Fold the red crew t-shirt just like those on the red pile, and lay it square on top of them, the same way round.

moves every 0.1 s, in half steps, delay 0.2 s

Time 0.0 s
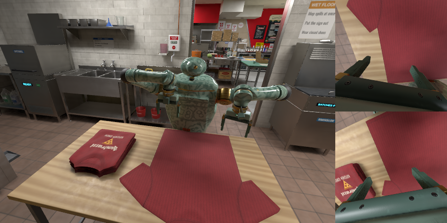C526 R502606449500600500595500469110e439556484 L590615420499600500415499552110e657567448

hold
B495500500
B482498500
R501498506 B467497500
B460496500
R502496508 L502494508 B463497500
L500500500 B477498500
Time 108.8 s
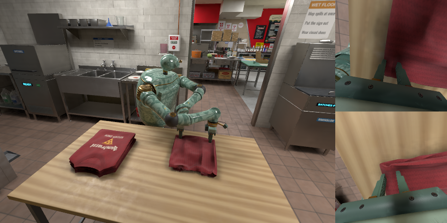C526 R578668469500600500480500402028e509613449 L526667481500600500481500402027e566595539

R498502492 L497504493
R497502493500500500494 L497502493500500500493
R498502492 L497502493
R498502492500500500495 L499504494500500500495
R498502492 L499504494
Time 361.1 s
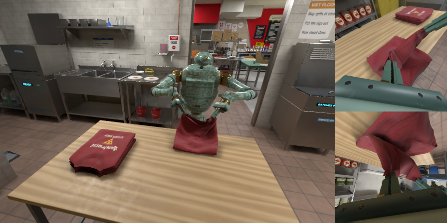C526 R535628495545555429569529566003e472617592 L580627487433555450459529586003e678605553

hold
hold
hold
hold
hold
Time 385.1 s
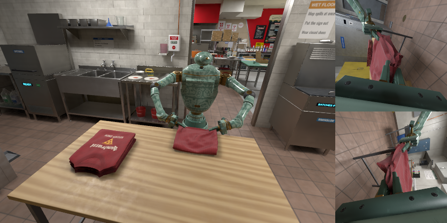C526 R537668513587534464532406488009e473605587 L585667504406534500534594499008e674609552

hold
hold
R500492500505502496500 L500492500504498501500
R500484500511502495500 L500484500511498502500
R500478500513502492500 L501478498513496502500
R500476500513502492500 L501476498515496503500
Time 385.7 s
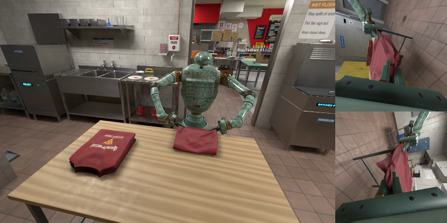C526 R536667513587534464530406485009e473605587 L585666504406534500534594502008e674608552

R499474497514504490500 L499474497518496502500
R499472497517504490500 L499472497519496504500
R499470497518504488500 L501470496519496504500
R499468497520504489500 L501468496521496505500
R498466496520504489500 L501466496524496504500e496478495
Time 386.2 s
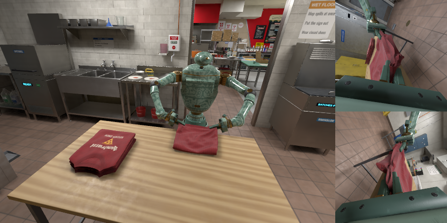C526 R536661512589531466522407472009e472601587 L585660503405531503531593518008e674605551

R498464496521504487500 L499464497524494504500e497476493
R498462496522504486500 L498462496525494505500
R498460496523506484500 L499460494525494505500
R498458496525506485500 L500458493528494505500
R497456493526504486500 L500456493529494503500
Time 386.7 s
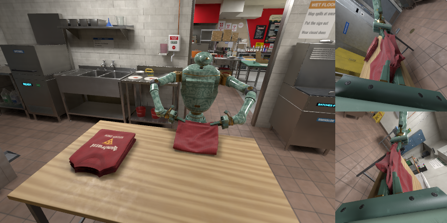C526 R536652511591527468510412454009e472597587 L585651502404526505526588539008e674600550

R497452491529504486500 L498452492532496503500
R498452492531504487500 L498452492533496501500
R497450491533504487500 L498450489536496500500
R496448488535504488500 L499450487537496499500e491480496
R496448488536504486500 L497448486539496500500
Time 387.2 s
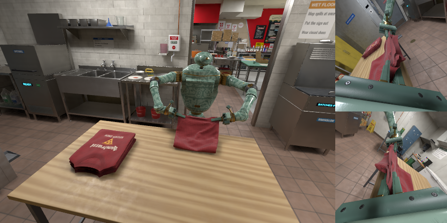C526 R535641509593523470497426433009e472591586 L584639499403523508523574563008e673594549

R499446487536504486500 L497446486538494502500
R497446486536504486500e505488496 L497444486538494502500e493484500
R498446489536504486500 L499446487539496500500
R495446489535504485500 L498446489539496500500
R497444491535504485500 L497444491539496500500
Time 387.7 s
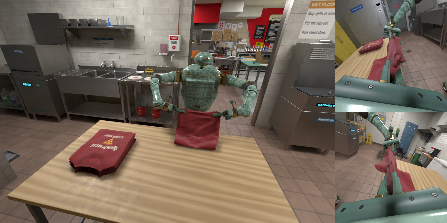C526 R535627505594520474486452413009e475585584 L584626496403519511520548585008e670589548

R497444493536504486500 L498444492536494500500e497484501
R501444496533502487500 L500444493534496499500e499488502
R501444496530502489500e501488503 L501446496532496500500e497480501
R499448497527502492500e499488504 L499446497530498499500e493474500
R497448498526502494500 L498448499527498499500e494480501
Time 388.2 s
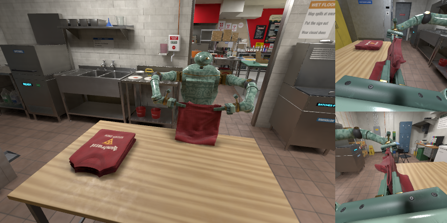C526 R534613503596516477479482404009e476581584 L583611493402516514517517597008e668584548

R500448500524502493500 L498446499526498498500e496484502
R501450498524502493500 L501450498526498498500
R498450499524502493500 L501450498526498498500
R498452499524500493500 L499452497524498497500
R500454500522500493500 L499454497523498499500
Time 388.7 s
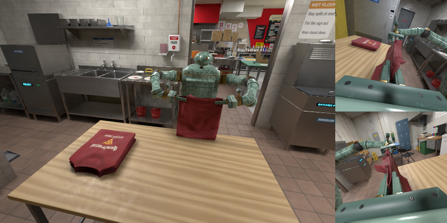C526 R534600502597514478477506403008e477576584 L583598492402514516516493599008e667579548

R500454500522502493500 L500454500523498499500
R500456500521502495500 L500458500520498499500
R500460500519500494500e502496501 L500458500518498498500e494492498
R500460500518500495500e502498501 L500462500520498499500
R499464502518502495500 L501464498518498498500
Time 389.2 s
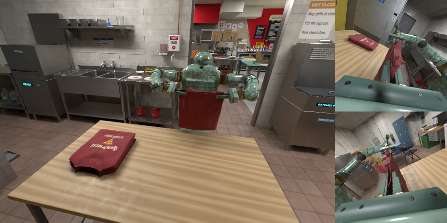C526 R534588501597513480477527406008e479571584 L583587492402512518514474595008e664573549

R499464502516502494500 L502464501517500500500
R499468502515500496500 L501466503514500500500
R500472500513500495500 L499472502514498500500
R502474501512500496500 L500474500513498499500
R501476503511500498500 L502476501511500498500
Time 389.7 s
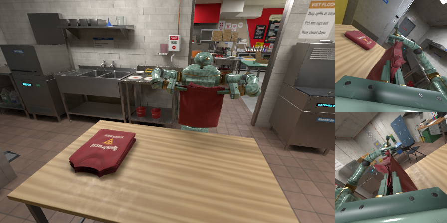C526 R534580501598511481478541412008e480570584 L583578492402511519513459590008e663571549

R501484503 L501484503
hold
hold
hold
hold
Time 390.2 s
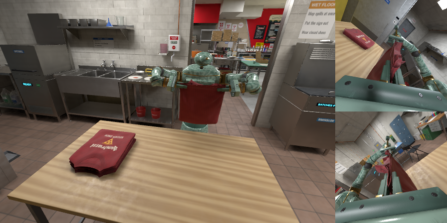C526 R534576501598511481478546414008e481568584 L583575492403511519512454588008e661569549

hold
hold
R499498502
hold
hold
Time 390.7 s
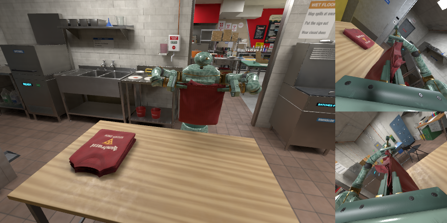C526 R534576501598511481478546414008e481568584 L583575492402511519512454588008e661569549

R501498503
hold
hold
hold
hold
hold
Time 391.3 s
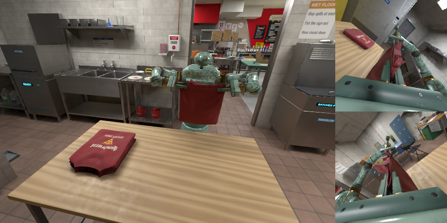C526 R534576501598511481478546414008e481568584 L583575492402511519512454588008e661569549

hold
R502498518501502498500 L505498518502500501500
R506496533 L506496533
R509494547501500498500 L509494547
R509494554 L512494554502500501500
R510496560503500499500 L513496559
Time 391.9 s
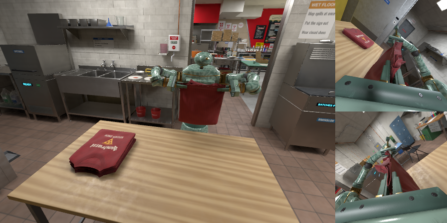C526 R534576504598510480478547414008e478566587 L583575494402510519512453587008e666568551

R511496566503500499500 L513494567503500499500
R512496574503498499500 L514494572503500499500
R512496578503498499500 L516494576
R514496579 L516494579502502501500
R514494582503500499500 L517494582503502502500
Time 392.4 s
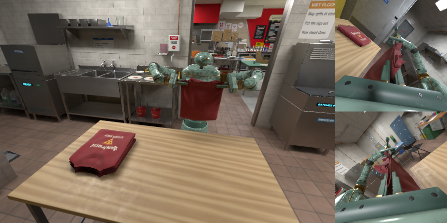C526 R537575520598510481478548415008e468561600 L586574510402509519512452587008e681564559

R514494582504500498500 L516494583
R515496585e463516562 L516494583503500499500
R514496582e465522558 L515494581503500499500e548514543
R512496578501498498500e469526556 L515494578e547528537
R511496573504498498500e473528550 L514494572502502501500
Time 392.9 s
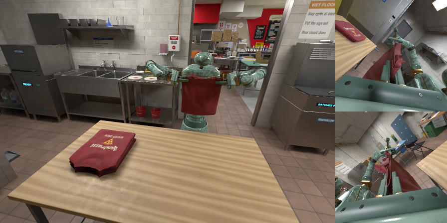C526 R541575540598509480479550416008e459560617 L590573531402508519512450586008e696564571

R511496568e477526547 L513496567503500502500
R512496561e481524543 L512496561e532526534
R510496556501500498500e484526538 L510496556e527526528
R509498547e489522531 L510496546503502499500
R506498538e493514524 L507496536
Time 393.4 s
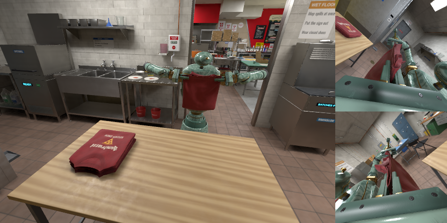C526 R545574559598508481480552417008e452567630 L594572549402507518512448585008e707571581

R501498523e495512514 L504498522
R500498510e498504506 L503498509
hold
hold
hold
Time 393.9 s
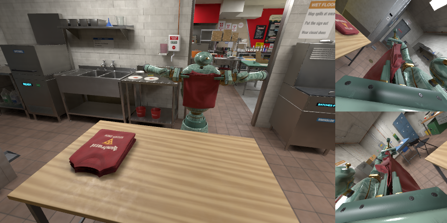C526 R546573567598507481480552417008e450571636 L595572557402507519513447584008e710573585

hold
hold
hold
B502498500
B503496500
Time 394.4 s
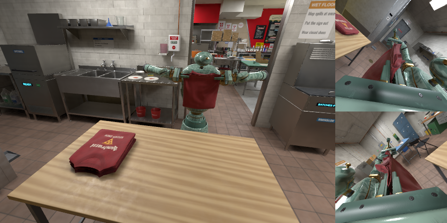C526 R546573567598507481480552417008e450571636 L595572557402507519513447584008e710573585

B505493500
B507491500
B509489500
B511488500
B512486500
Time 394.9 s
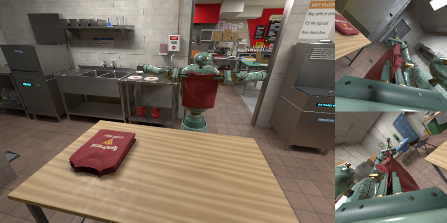C526 R543573565598507481480552417008e447571634 L593572556402507519513447584008e707573584

B514483500
B516481500
B517479500
B518477499
B520475499
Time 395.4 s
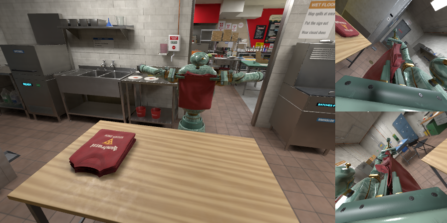C526 R534573560598507481480552417008e438571629 L584572551402507519513447584008e698573578

B522474500
B523473500
B524471500
B525469500
B526468500
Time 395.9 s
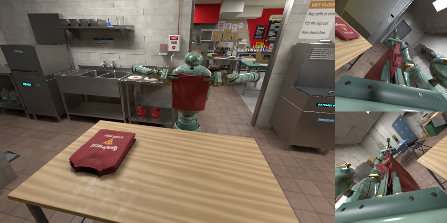C526 R519574552598507481480552417008e423571621 L569572542402507520513447584008e684573570

B527467499
B528466499
B529465500
B529464500
B530463500
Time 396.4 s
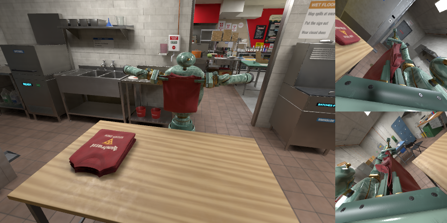C526 R500573542598507481480552417008e404571611 L550572532402507520513447584008e664573560

B531462500
B531462500
B531462499
B531462499
B531462500
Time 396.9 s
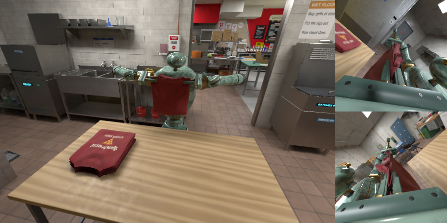C526 R478574530598507481480552417008e382571599 L527572520402507520513447584008e642573548

B531462500
B532462500
B531463500
B531463500
B530463499
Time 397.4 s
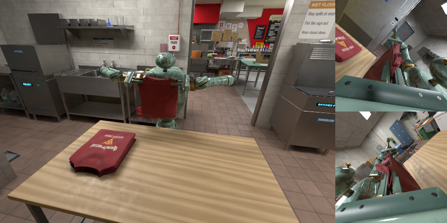C526 R455574518598507480480552417008e360571587 L505572508402507520513447584008e620573535

B530464499
B529464500
B528466500
B527467500
B526468500
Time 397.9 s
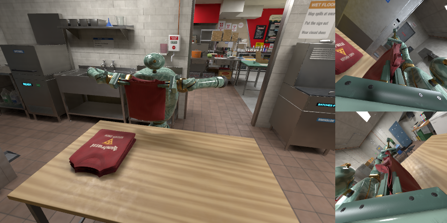C526 R434574506598507480480552417008e338571576 L483572496402507520513447584008e598573523

B525469500
B524470500
B523472499
B522474500
B520476500
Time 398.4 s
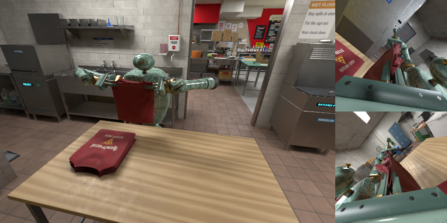C526 R415574496598507480480552417008e319571566 L464572486402507520513447584008e579573513

B519477500
B518478499
B516480500
B514483500
B512485500
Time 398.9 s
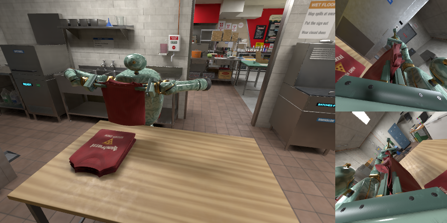C526 R400573488598507480479552417008e305571558 L449572478402507520513447584008e565573505

B511487500
B509489500
B507491500
B506493500
B504495500
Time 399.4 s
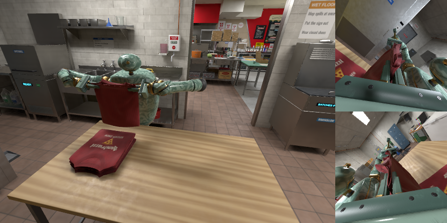C526 R391574483598507480479552417008e296571553 L441572473402507520513447584008e556573501

hold
hold
hold
hold
hold
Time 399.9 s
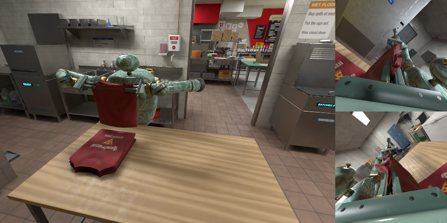C526 R389574482598507480479552417008e294571552 L438572472402507520513447584008e553573499

hold
hold
hold
hold
hold
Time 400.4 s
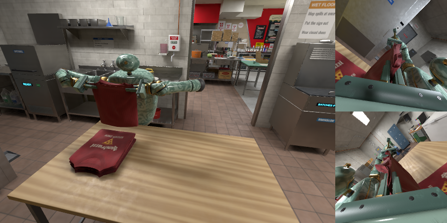C526 R389573482598507480479552417008e294571552 L438572472402507520513447584008e553573499

hold
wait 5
B501499500
B505497499
B509493498
B510492498
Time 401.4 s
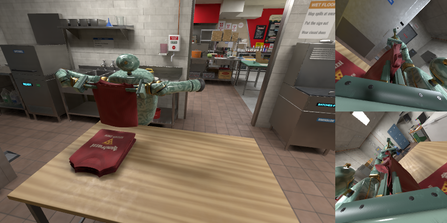C526 R389573482598507480479552417008e293571552 L438572472402507520513447584008e553573499

B507494499
hold
hold
hold
hold
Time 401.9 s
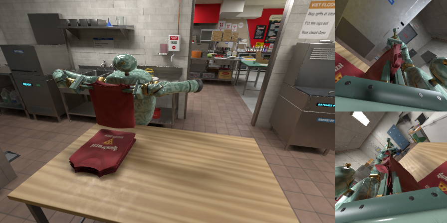C526 R385573479598507480479552417008e290571550 L434572469402507521514447584008e549573496

hold
hold
hold
hold
R500504500 L500504500
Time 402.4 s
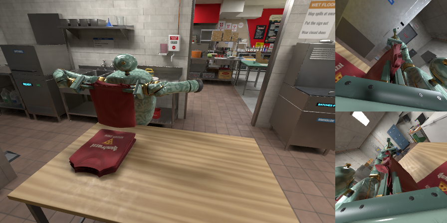C526 R385573480598507480479552417008e290571550 L435572469402507521514447584008e550573496

R502508501503500499500 L502508501
R503512499 L503512499503498499500e504514501
R503512499503500499500 L503512499504498498500e501512498
R502516497504500501500 L502516497e499508497
R501518496504500501500 L502518497503500499500e501508498
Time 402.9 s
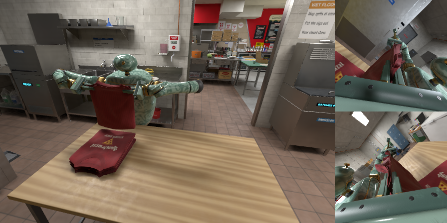C526 R386576479598507480479553418008e290571549 L435574469402507520513446583008e550575496

R502522494504500501500 L502522497504498498500
R503522492504500501500 L502522494504498498500
R501524491506500499500 L502524494504498498500
R499528487507500500500 L501528491507500497500
R497530479513500499500 L498532482511498495500
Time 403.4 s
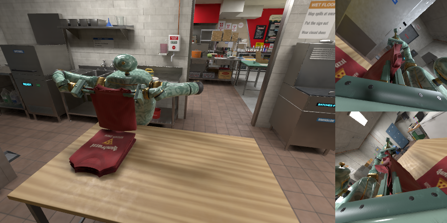C526 R386581478598508480479556420008e290572547 L435579468402508519511444582008e550577496

R496532471517502500500 L496534471516498494500
R494536459520502499500 L494536459519498494500
R491538453520502499500 L491538453519498494500
R488538446520502499500 L490540447519498494500
R487538448520504499500 L490540447519498494500
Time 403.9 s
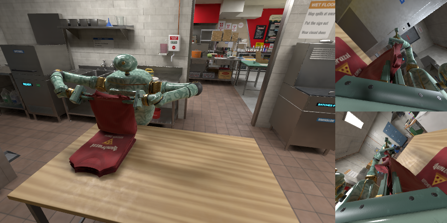C526 R385590470598510481479566428008e292571540 L434588460402510519508434574008e548577491

R489538452519504501500 L491540450517496492500
R492538456516502501500 L492538456515496493500
R492536458516502501500 L494538459515496493500
R494536459514504500500 L493536461513498495500
R493534461514504500500 L493534464513498495500
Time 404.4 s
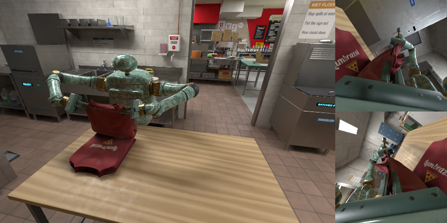C526 R382600457597513481478577440008e295571529 L431598447403513519502423564008e541577482

R492532466512502501500 L494532467512498493500
R493530468512502501500 L495530468511498495500
R496528471512502501500 L494528469511498495500
R495526472512502501500 L495526472511498495500
R495522475510502500500 L497524476508498496500
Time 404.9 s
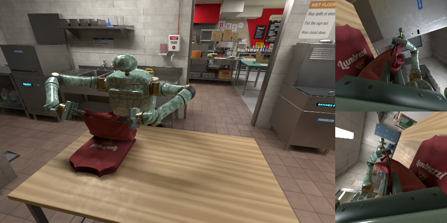C526 R380609447597515481477584450008e299573519 L429607438403515520498416555008e534578475

R495520479507502500500 L496520481507498497500
R497516483506502502500 L497516483505498496500
R498510492 L498510492504498498500
hold
hold
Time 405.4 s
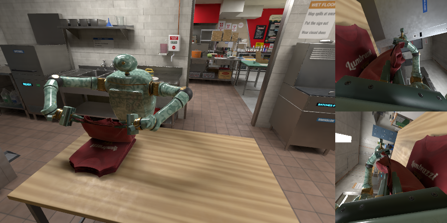C526 R379614441597517481476587457008e302575513 L428613432403518519494413549008e529580471

hold
hold
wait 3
R498506492503500499500 L498506492501500498500
R497514483506500499500 L497514483504500498500
R494520477507502500500 L494522477507498497500
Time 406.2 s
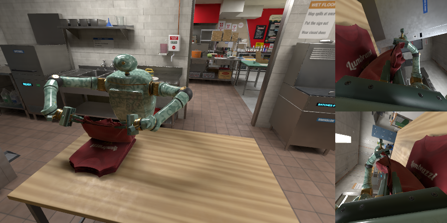C526 R379615441597517481476587457008e303575513 L428613432403517519494413549008e529580471

R494522474507502500500 L496524473507498497500
R495526472507502500500 L495526472507498497500
R495528468509502501500 L494530469508498496500
R494532467510502500500 L494532467509498497500
R494534467512502501500 L495534468509496497500e466510482
